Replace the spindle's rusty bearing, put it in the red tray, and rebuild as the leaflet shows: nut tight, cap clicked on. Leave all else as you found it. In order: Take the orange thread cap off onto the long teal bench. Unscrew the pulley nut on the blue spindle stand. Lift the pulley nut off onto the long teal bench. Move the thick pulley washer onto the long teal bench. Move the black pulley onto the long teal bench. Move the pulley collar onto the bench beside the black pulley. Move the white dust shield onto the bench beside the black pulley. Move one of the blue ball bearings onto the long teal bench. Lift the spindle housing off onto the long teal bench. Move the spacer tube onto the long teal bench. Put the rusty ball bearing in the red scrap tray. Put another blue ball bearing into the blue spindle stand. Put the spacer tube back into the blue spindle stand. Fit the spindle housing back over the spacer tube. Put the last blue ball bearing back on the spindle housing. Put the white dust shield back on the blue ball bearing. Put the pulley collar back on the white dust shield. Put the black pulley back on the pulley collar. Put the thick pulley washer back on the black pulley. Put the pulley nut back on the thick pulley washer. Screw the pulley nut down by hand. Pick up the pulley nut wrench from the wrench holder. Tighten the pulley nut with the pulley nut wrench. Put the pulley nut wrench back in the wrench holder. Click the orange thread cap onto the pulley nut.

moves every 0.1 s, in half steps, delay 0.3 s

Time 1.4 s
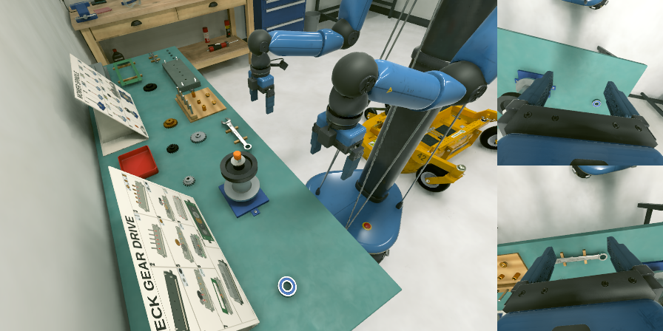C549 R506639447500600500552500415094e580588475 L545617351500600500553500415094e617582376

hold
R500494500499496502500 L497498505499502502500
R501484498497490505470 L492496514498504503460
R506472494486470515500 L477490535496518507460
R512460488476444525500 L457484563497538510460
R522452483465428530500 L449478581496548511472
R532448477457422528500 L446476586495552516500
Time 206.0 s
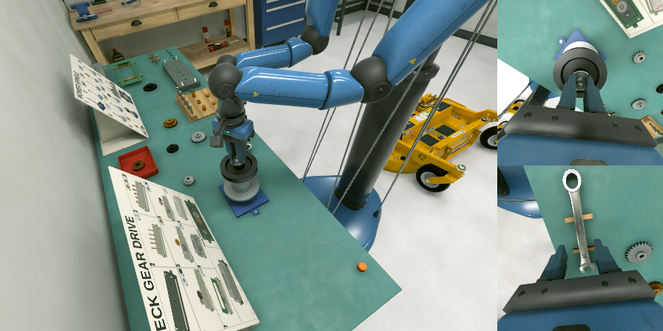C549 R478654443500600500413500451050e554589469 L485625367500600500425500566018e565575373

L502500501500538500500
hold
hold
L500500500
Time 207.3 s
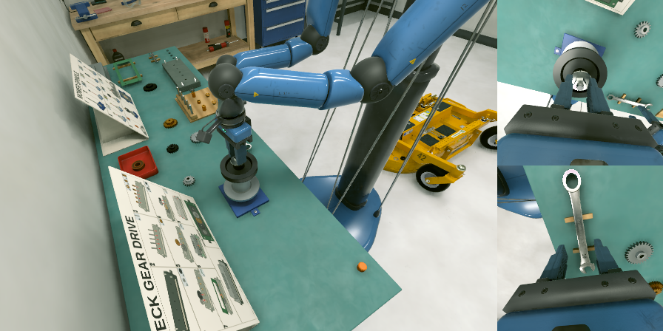C549 R478654443500600500413500450050e554589469 L486626367500600500427500568028e565575374

L500500500500398500500
L502500501500398500500
L502500501500396500500
L500500500500396500500
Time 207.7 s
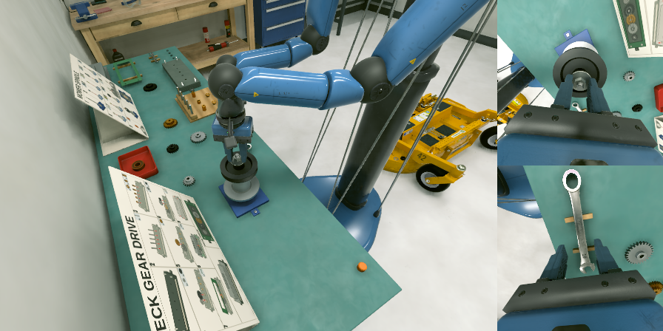C549 R478654443500600500413500450050e554589469 L485625367500600500400500496028e565575373

L500500500500398500500
L500498500500398500500
L500498500500396500500
L500500500500396500500
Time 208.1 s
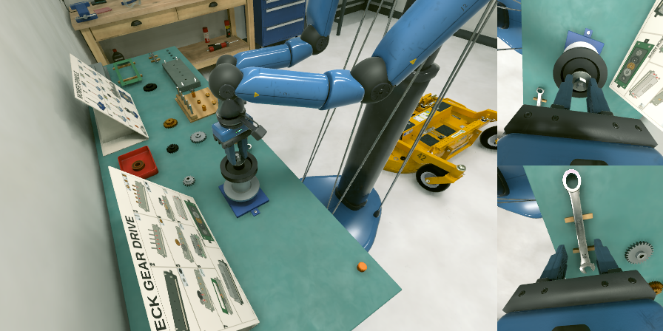C549 R478654443500600500413500451050e554589469 L486626367500600500432500426028e565575374

L500500500500396500500
L500500500500398500500
L500498500500398500500
L500498500500396500500
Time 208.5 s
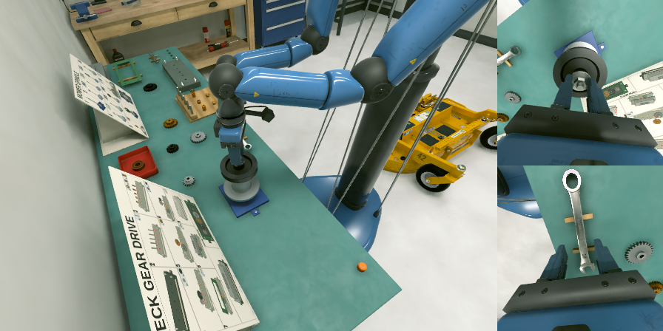C549 R478654443500600500413500450050e554589469 L485626367500600500505500400028e565575374

L500500500500396500500
L502500501500398500500
L502500501500398500500
L500500500500398500500
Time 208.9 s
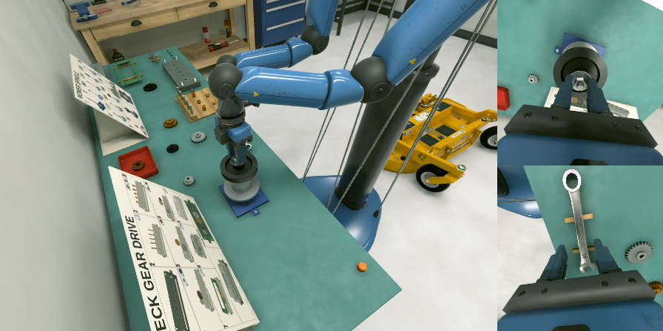C549 R478654443500600500413500450050e554589469 L485625367500600500575500434028e565575374

L500498500500396500500
L500498500500396500500
L500500500499400502500
L500500500499416502500
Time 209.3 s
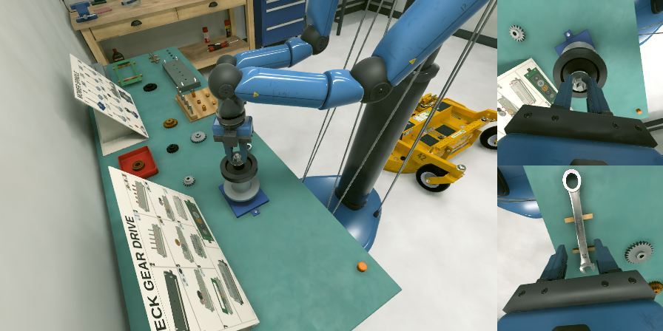C549 R478654443500600500413500450050e554589469 L485626367500600500600500507028e564575374

L502500501500434500500
L500500500500462500500
hold
L500498500
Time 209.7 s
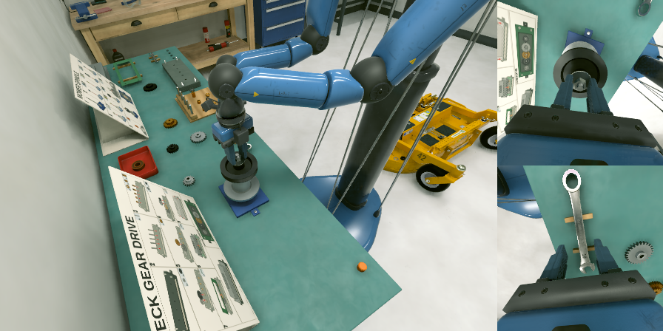C549 R478654443500600500413500450050e554589469 L485626367500600500572500569028e565575374

L502498501500502500472
hold
L500500500
hold
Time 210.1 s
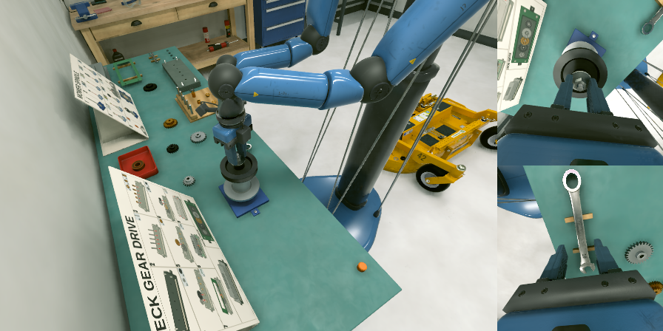C549 R478654443500600500413500450050e554589469 L485625367500600500565500576028e565575374

hold
hold
L500500500500504500500
L500500500500526500500
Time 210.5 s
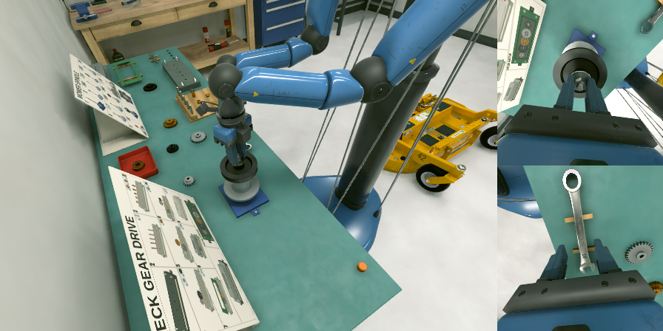C549 R478654443500600500413500451050e554589469 L485626367500600500565500576019e565575374

L500500500500552500500
L500500500500576500500
L500500500500594500500
L500500500500602500500
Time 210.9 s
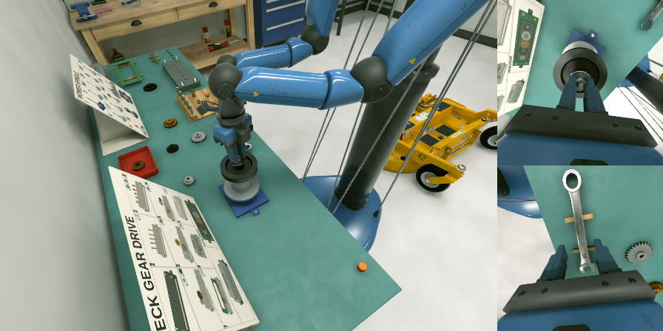C549 R478654443500600500413500450050e554589469 L485626367500600500575500566018e565575374

L500500500500604500500
L500500500500604500500
L500500500500602500500
L500500500500602500500
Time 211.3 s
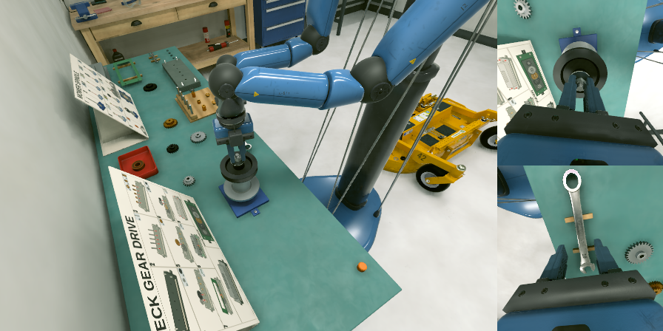C549 R478654443500600500413500450050e554589469 L486626367500600500600500500018e565575374

L500500500500604500500
L500500500500604500500
L500500500500602500500
L500500500500602500500
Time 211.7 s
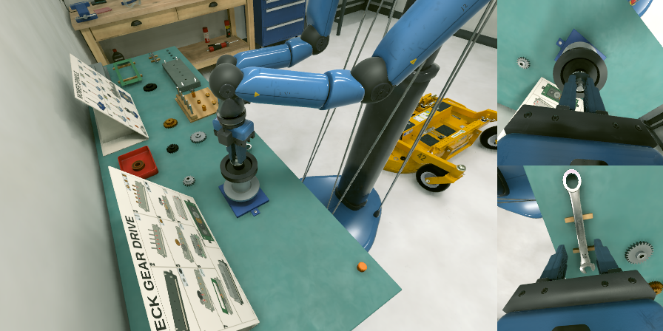C549 R478654443500600500413500450050e554589469 L486626367500600500570500429018e565575374

L500500500500604500500
L499500502500604500500
L499500502500602500500
L499500502500602500500
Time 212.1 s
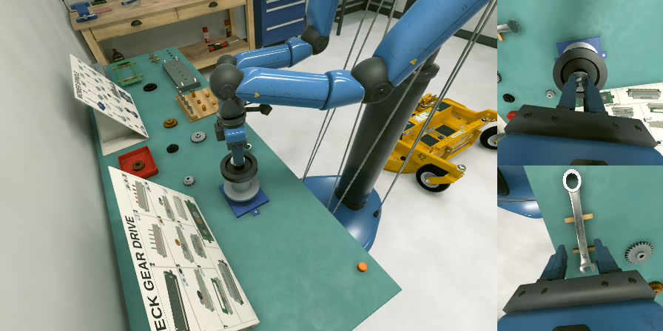C549 R478654443500600500413500450050e554589469 L486626367500600500499500400018e565575373

L499500502500604500500
L499500502500604500500
L499500502500602500500
L499500502500602500500
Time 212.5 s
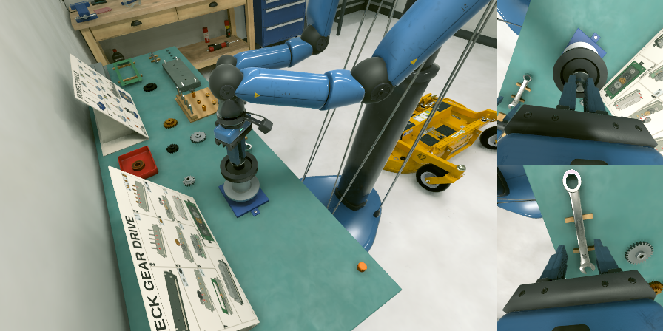C549 R478654443500600500413500450050e554589469 L486626367500600500428500431018e565575373

L499500502500604500500
L499500502500604500500
L499500502500604500500
L501500503500604500500
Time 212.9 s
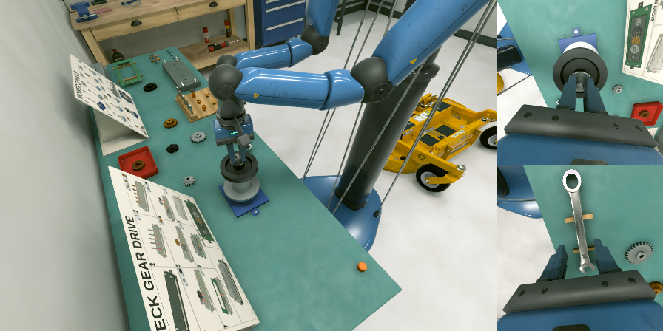C549 R478654443500600500413500450050e554589469 L486626367500600500400500503018e565575373

L501500503500600500500
L502500501500586500500
L502500501500566500510
L502500501500536500500
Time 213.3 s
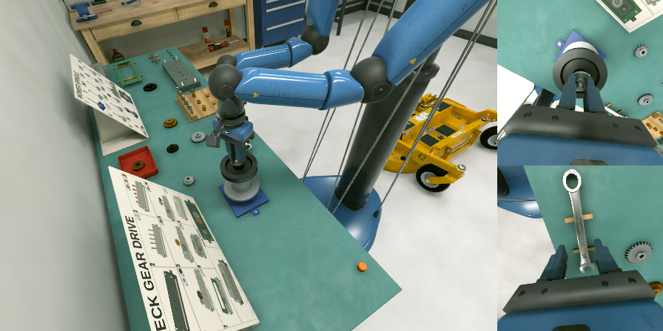C549 R478654443500600500413500450050e554589469 L485626367500600500432500573018e565575374

hold
hold
hold
hold
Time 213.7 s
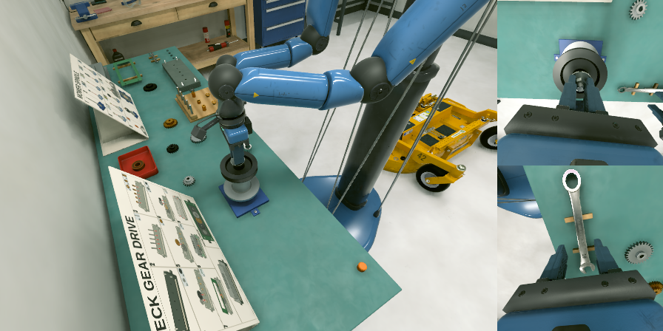C549 R478654443500600500413500451050e554589469 L485626367500600500466500594027e565575374

L500498500500474500500
L500498500500444500500
L500500500500422500500
L500500500500406500500
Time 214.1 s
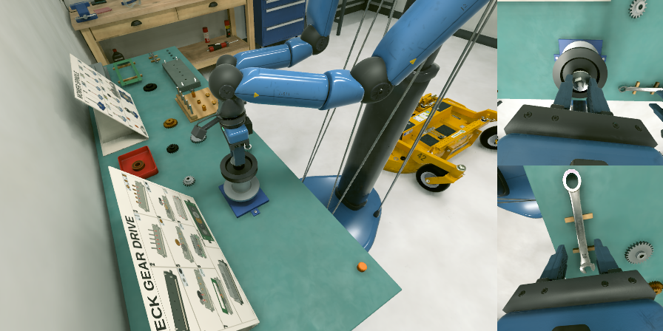C549 R478654443500600500413500451050e554589469 L486626367500600500459500591028e565575374

L500498500500398500500
L500498500500396500500
L500500500500398500500
L500500500500398500500
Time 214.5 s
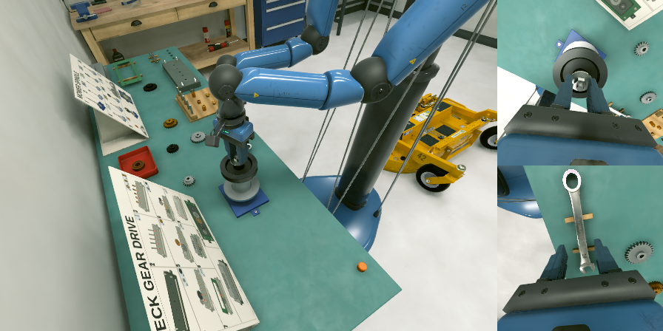C549 R478654443500600500413500450050e554589469 L486626367500600500410500544028e565575374

L500500500500396500500
L500500500500396500500
L500500500500398500500
L502500501500396500500
